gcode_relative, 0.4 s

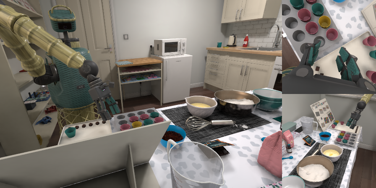R 779 -2 88, 38 19 -91, 45 -89 0, 59. Base. Camera 1374 -229 424, -77 53 -37, 58 81 -5

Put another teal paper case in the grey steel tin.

G91 G1 X-32.3 Y-90.3 Z1.6
